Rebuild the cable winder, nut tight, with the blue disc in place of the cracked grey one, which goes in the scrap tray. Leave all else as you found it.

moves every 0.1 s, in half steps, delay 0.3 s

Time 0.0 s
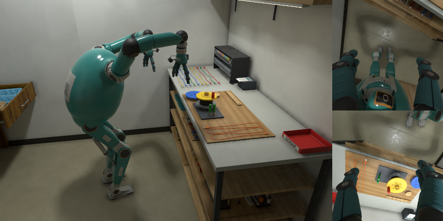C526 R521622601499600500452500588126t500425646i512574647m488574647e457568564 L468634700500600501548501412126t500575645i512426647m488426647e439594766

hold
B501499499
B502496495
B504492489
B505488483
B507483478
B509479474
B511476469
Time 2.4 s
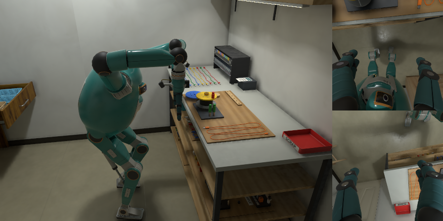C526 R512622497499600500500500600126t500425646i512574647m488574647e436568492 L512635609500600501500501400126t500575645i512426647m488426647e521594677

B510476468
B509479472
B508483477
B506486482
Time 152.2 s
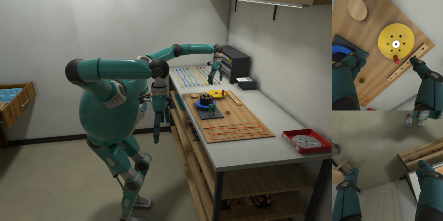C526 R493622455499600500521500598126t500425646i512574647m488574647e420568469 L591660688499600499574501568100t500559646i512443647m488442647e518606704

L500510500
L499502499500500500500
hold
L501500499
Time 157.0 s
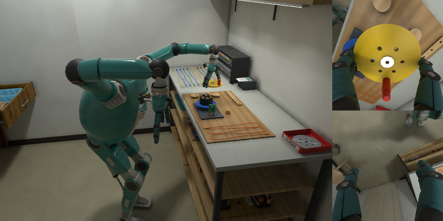C526 R493622455499600500521500598126t500425646i512574647m488574647e420568469 L578656665500600500576500565126t500577644i512424645m488424645e515603706

L466514431499508501500
L476520452
L489520475
L496514493
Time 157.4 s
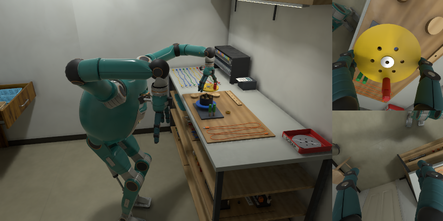C526 R493622455499600500521500598126t500425646i512574647m488574647e420568469 L569657647501600500580499560126t500577644i512424645m488424645e518604703

hold
hold
hold
L500498500500502500500
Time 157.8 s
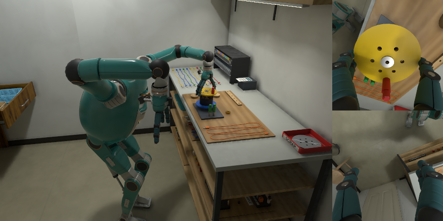C526 R493622455499600500521500598126t500425646i512574647m488574647e420568469 L565661640500600500581500559126t500577644i512424645m488424645e521606701

hold
L500500500500500500500
hold
hold
L500498500
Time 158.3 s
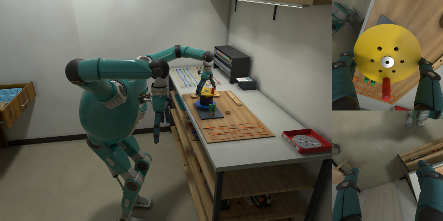C526 R493622455499600500521500598126t500425646i512574647m488574647e420568469 L565661640500600500581500558126t500577644i512424645m488424645e521606701

hold
L501498501499502499500
L503502503497504497500
L501506504497502497500
L500508503
L500510500
L500512500
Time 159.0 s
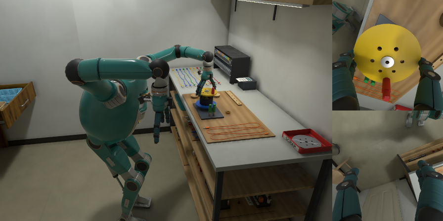C526 R493622455499600500521500598126t500425646i512574647m488574647e420568469 L566661641501600499582500557126t500577644i512424645m488424645e520606701

L500512500
L500510500e499496501
L500510500
hold
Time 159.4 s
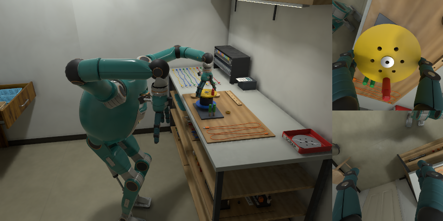C526 R493622455499600500521500598126t500425646i512574647m488574647e420568469 L566664641501600498582500557126t500577644i512424645m488424645e520607702

L500502500
hold
hold
hold
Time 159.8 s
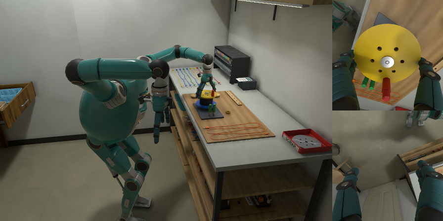C526 R493622455499600500521500598126t500425646i512574647m488574647e420568469 L566666641501600498582500557126t500577644i512424645m488424645e520607702

hold
L500500500
L500504500
L500508500
L500510500
L499510499
L499510499
L500508500
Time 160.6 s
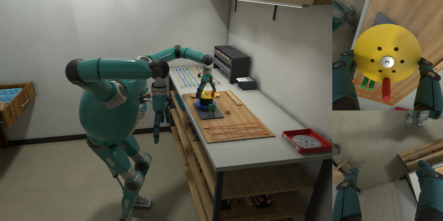C526 R493622455499600500521500598126t500425646i512574647m488574647e420568469 L566667641501600498582500557126t500577644i512424645m488424645e520607702

L500504500
hold
hold
L500502500499502501500t500488504i500509503m500508503
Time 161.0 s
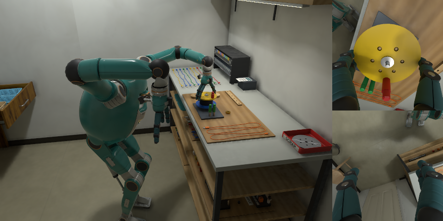C526 R493622455499600500521500598126t500425646i512574647m488574647e420568469 L566669641501600498582500557126t500577644i512424645m488424645e520608702

Lt500497501i500502501m500502501
Lt500501499i500499499m500499499
L500500500t500502499i500498499m500498499
L500492500501500501500t500503498i500497498m500497498
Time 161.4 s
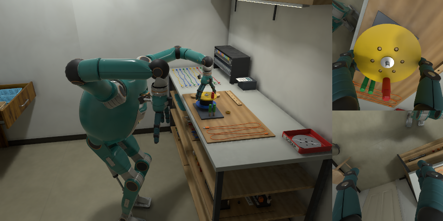C526 R493622455499600500521500598126t500425646i512574647m488574647e420568469 L566669641501600498582500557126t500577644i512424645m488424645e520608702

L500482500t500503498i500496498m500496498
L500476500501498501500t500504497i500497498m500497498
L500476500t500503498i500499499m500499499
L501482499503500500500i500499500m500499500
Lm500499500
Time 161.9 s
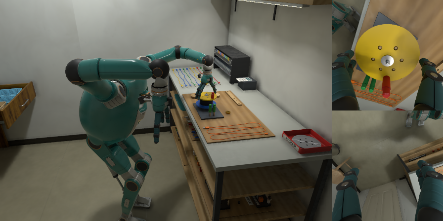C526 R493622455499600500521500598126t500425646i512574647m488574647e420568469 L566667641500600498582501557126t500581642i512420643m488420643e520608702

L500498500501500501500t500500501
hold
hold
Lt500499500
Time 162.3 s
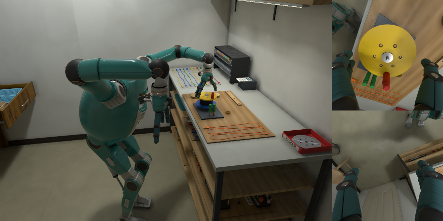C526 R493622455499600500521500598126t500425646i512574647m488574647e420568469 L566664641500600500582500557126t500584640i512418642m488418642e521607701

L500498500t500494504i500505503m500505503
L500490500t500487504i500513504m500512504
L500478500i500513504m500512504
L503454497t500490502i500510502m500510502
L510436494500502500500t500498501i500512501m500512501
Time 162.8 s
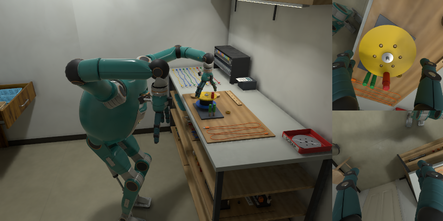C526 R493622455499600500521500598126t500425646i512574647m488574647e420568469 L566663641499600500582501557126t500581643i512420643m488420643e521607701

L532446479500504500500i500513500m500513500
L556470467500504500500t500498500i500512500m500512500
L576490456500506500500t500490500i500512500m500512500
L585500451500508500500t500489499i500512500m500513500
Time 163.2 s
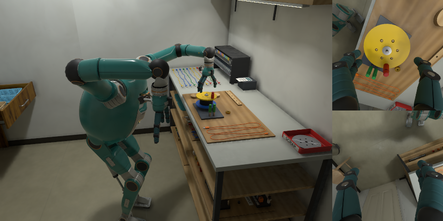C526 R493622455499600500521500598126t500425646i512574647m488574647e420568469 L567653640500600500583500557117t500570646i512436647m488436647e521604700

L585514448501508499500t500490499i500512500m500512500
L584526450500506497500t500491499i500512500m500512500
L575548458500506497500t500491500i500512500m500512500
L562570467t500490500i500512500m500512500
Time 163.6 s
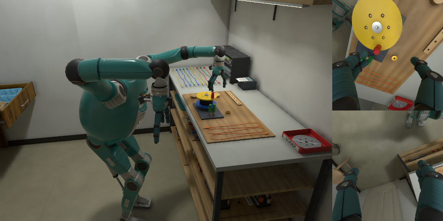C526 R493622455499600500521500598126t500425646i512574647m488574647e420568469 L584651630499600500585501552092t500560646i512451647m488451646e531605686

L541588477500502497500t500489500i500511500m500511500
L523596487500502497500t500489500i500505500m500505500
L510590496t500490500i500505500m500505500
L504574499t500488500
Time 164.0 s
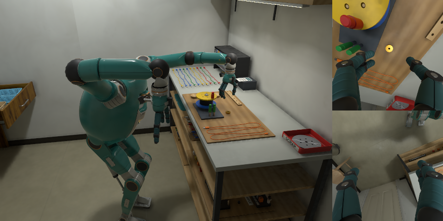C526 R493622455499600500521500598126t500425646i512574647m488574647e420568469 L598662621499600500587501549067t500550645i512465647m488465647e539610669

L501548501t500492500i500501500m500501500
L500526500t500496499i500505499m500505499
L500510500t500497500i500501500m500501500
Lt500496500i500503500m500503500
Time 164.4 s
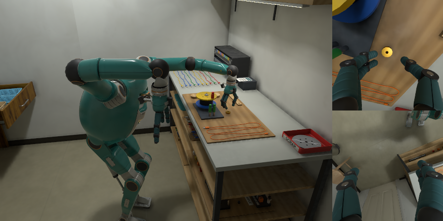C526 R493622455499600500521500598126t500425646i512574647m488574647e420568469 L600680620500600500587500549049t500536645i512470647m488470647e540619665

Lt500489499i500506499m500506499
Lt500499500i500501500m500501500
Lt500501500i500497500m500497500
Lt500503501
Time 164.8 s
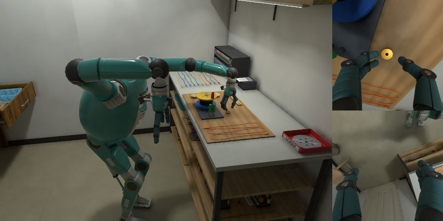C526 R493622455499600500521500598126t500425646i512574647m488574647e420568469 L600682620500600500587500549041t500531645i512473646m488473646e540621665

hold
hold
L499512499
L497524500
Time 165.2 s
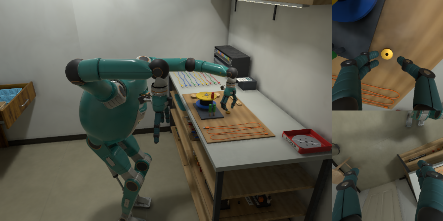C526 R493622455499600500521500598126t500425646i512574647m488574647e420568469 L600682620500600500587500549040t500530645i512473646m488472646e540621665

L497534500501500501500
L499534499
L499526499
L500512500
hold
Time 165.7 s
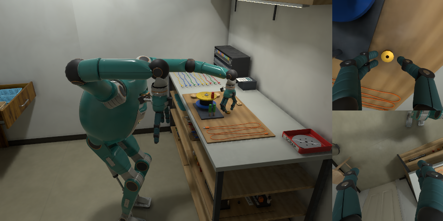C526 R493622455499600500521500598126t500425646i512574647m488574647e420568469 L600686620500600500587500549042t500530646i512471646m488471646e540623665

hold
hold
L500502500499498501500t500491500i500508501m500508501
Lt500488500i500511501m500511501
Lt500487500i500512500m500512500
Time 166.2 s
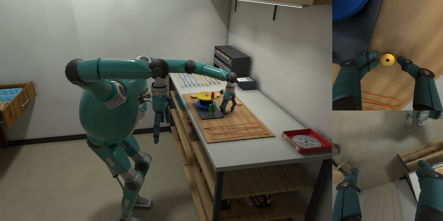C526 R493622455499600500521500598126t500425646i512574647m488574647e420568469 L600690620500600500587500549041t500530646i512471646m488471646e540624664

L500502500t500497499i500504499m500502499
L501494501t500495497i500506497m500503498
L501476501500502500500t500490495i500508497m500508497
L501440499t500487495i500509497m500510497
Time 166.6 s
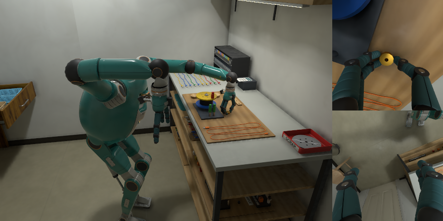C526 R493622455499600500521500598126t500425646i512574647m488574647e420568469 L599689620499600500587501549024t500520646i512478648m488480647e540624664

L500410500t500487495i500511497m500511497
L499394501
L496392501500496500500
L484396509500484500500t500487495e495442515
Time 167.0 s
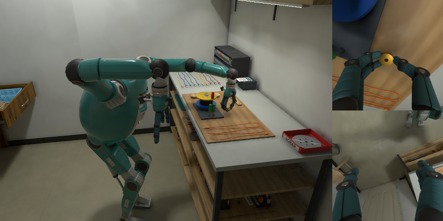C526 R493622455499600500521500598126t500425646i512574647m488574647e420568469 L600681620499600500587501549022t500519644i512479646m488481646e540622665

L466404519500468500500
L443424535500442500500
L424452546500420503500
L412476554500408503500
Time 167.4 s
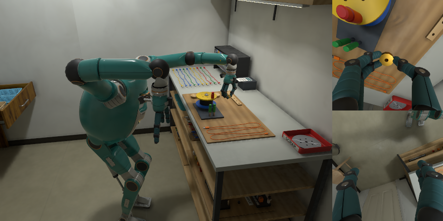C526 R493622455499600500521500598126t500425646i512574647m488574647e420568469 L597658621500600500583500556022t500519644i512479646m488481646e540610667

L407492555499406501500
L410502553499406501500
L416512547500414503500
L443536532500440503500
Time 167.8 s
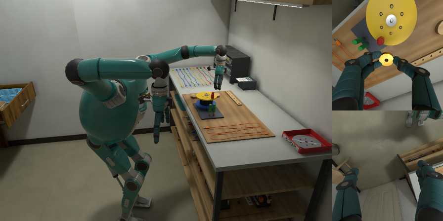C526 R493622455499600500521500598126t500425646i512574647m488574647e420568469 L581649631500600500538500592022t500519644i512479646m488481646e532604684

L471554518500468503500
L490548506500488503500t500489496i500509497m500509497
L499528501t500492498i500507499m500507498
L500512500500500500500
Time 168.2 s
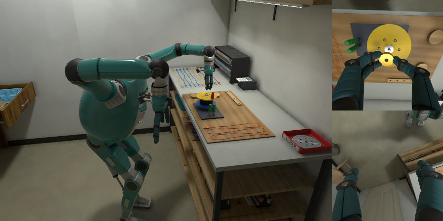C526 R493622455499600500521500598126t500425646i512574647m488574647e420568469 L566654640501600500487500599022t500519644i512479646m488481646e521603699

Lt500491497i500507498
hold
hold
hold
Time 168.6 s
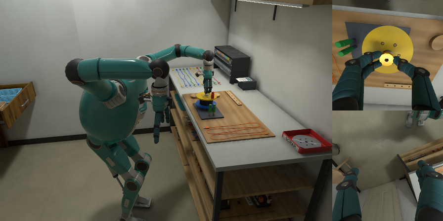C526 R493622455499600500521500598126t500425646i512574647m488574647e420568469 L565659641500600500484500599022t500520645i512479647m488481646e520605701

hold
hold
L501500501500494500500
L503500503500482500500
L503504503500480500500
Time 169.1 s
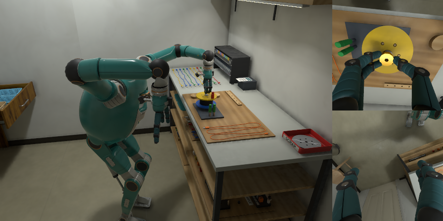C526 R493622455499600500521500598126t500425646i512574647m488574647e420567469 L565659641500600500484500599022t500520645i512479647m488481646e520605701

L501508501
L500512500
L499512499
L499510499
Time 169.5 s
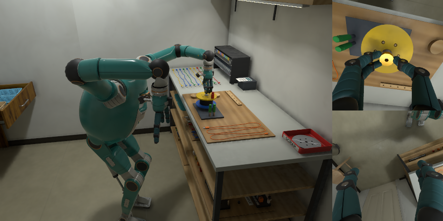C526 R493622455499600500521500598126t500425646i512574647m488574647e420567469 L566660641500600500473500596022t500520645i512479647m488481646e520605701

L500506500
hold
Lt500489496i500508498m500508498
Lt500488495i500509497m500509497
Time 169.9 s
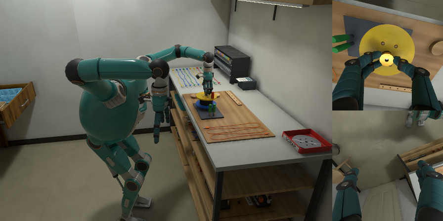C526 R493622455499600500521500598126t500425646i512574647m488574647e420568469 L566662641500600500473500596022t500520645i512479646m488481646e520606701

L500502500501502499500t500486495i500510497m500510497
L500502500501518499500
L501502499500540500500e499494501
L503502500500570500500
L503502500500598500500
L501502499500612500500
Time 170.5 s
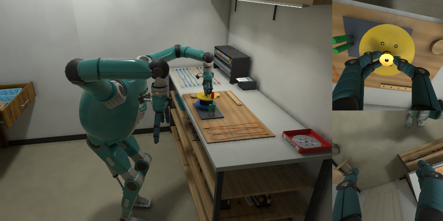C526 R493622455499600500521500598126t500425646i512574647m488574647e420568469 L566662641500600500478500598022t500519645i512479646m488482646e520606701

L503502497501616499500
L503502497501616499500
L501502499501616499500
L501502499501616499500e501500499
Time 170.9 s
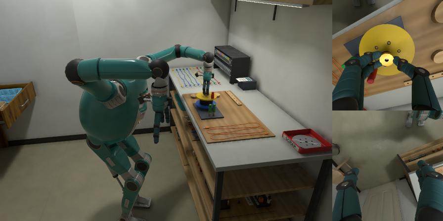C526 R493622455499600500521500598126t500425646i512574647m488574647e420568469 L566662641500600499542501591021t500519645i512479646m488482646e520606701

L500502497500616500500
L500502497500616500500
L500502497501616499500
L500502497501616499500
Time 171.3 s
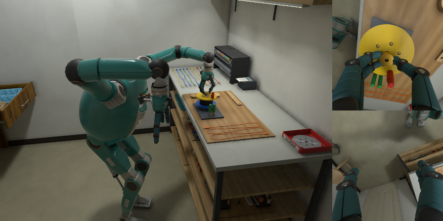C526 R493622455499600500521500598126t500425646i512574647m488574647e420568469 L566662641500600500596500528021t500519645i512479646m488482646e521607701

L499502499500616500500e499498501
L499502499500614500500
L499502499499614499500
L499502499499616499500t500488495i500509498m500509497
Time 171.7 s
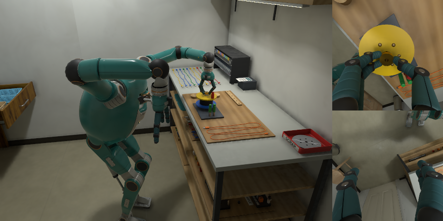C526 R493622455499600500521500598126t500425646i512574647m488574647e420568469 L566662640500600500584500446021t500519645i512479646m488482646e521608700

L497502500501616499500t500487495i500510498m500510497
L499502501501616499500
L499502501500616500500i500510497e497496503
L499502501500616500500
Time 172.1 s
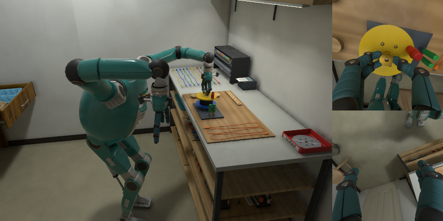C526 R493622455499600500521500598126t500425646i512574647m488574647e420568469 L566662640500600500515500401021t500519645i512479646m488481646e521608700

L499502501500616500500
L500502503500616500500t500488495i500509497m500509497
L500502503500616500500t500487495i500510497m500510497
L501502501500616500500
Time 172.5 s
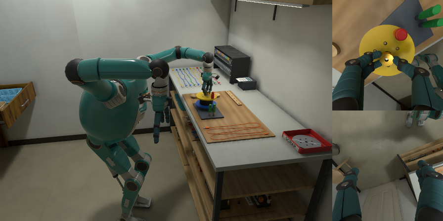C526 R493622455499600500521500598126t500425646i512574647m488574647e420568469 L565662640500600501444501417021t500519645i512479647m488481646e521608701

L501502501500612500500
L501502501500576500500
L500502500500532500500
hold
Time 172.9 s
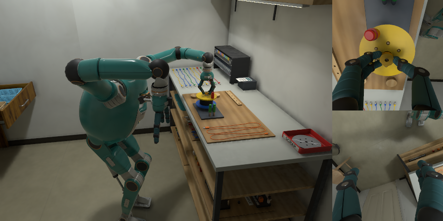C526 R493622455499600500521500598126t500425646i512574647m488574647e420568469 L565663641500600500400500498021t500519645i512479646m488482646e521609701

hold
L500500500500500500500
hold
hold
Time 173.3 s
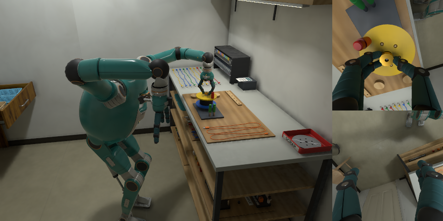C526 R493622455499600500521500598126t500425646i512574647m488574647e420568469 L565663641501600500406501533021t500519645i512479646m488482646e521610701

hold
hold
L500500500
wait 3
L500500500500492500500t500492497i500505498m500505498
L501500499501478501500t500499500i500501500m500501500
L501496499501444501500t500501500i500499500m500499500
L501492499500410500500t500503500i500497500m500498500
L501490499499394499500t500503500i500496500m500496500
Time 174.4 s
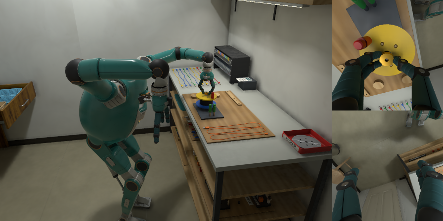C526 R493622455499600500521500598126t500425646i512574647m488574647e420568469 L565662641501600500404501528022t500519645i512479646m488481646e520610701

L501490499499390499500t500505500i500495500m500494500
L500494500499390501500t500505500
L500498500499388501500m500496500e499494501
L500500500500388500500
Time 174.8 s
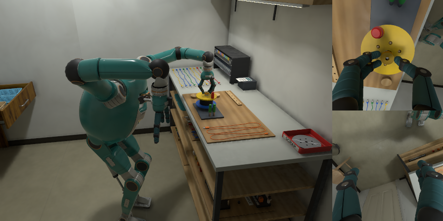C526 R493622455499600500521500598126t500425646i512574647m488574647e420568469 L566661641501600500403501474028t500523645i512477647m488479646e521609701

L500498500500390500500
L500498500500390500500
L500500500499390501500
L500500500499390501500e499494501
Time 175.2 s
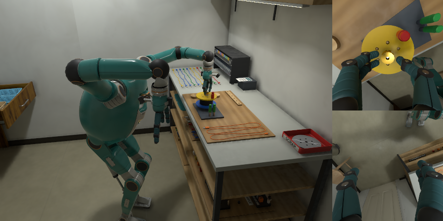C526 R493622455499600500521500598126t500425646i512574647m488574647e420568469 L566660641500600501462501407038t500528646i512473647m488473646e521608701

L501500501500390500500
L501500499500390500500
L501500499500390500500
L500500500500388500500
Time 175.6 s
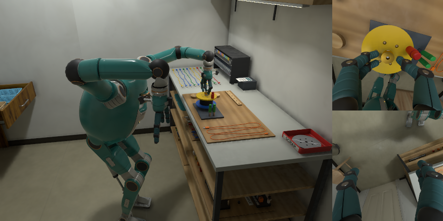C526 R493623455499600500521500598126t500425646i512574647m488574647e420568469 L566660641500600500541500409038t500528646i512473647m488473646e521608701

L500500500500388500500e500490497
L500500500500390500500
L501500499499390501500
L500504500499390501500
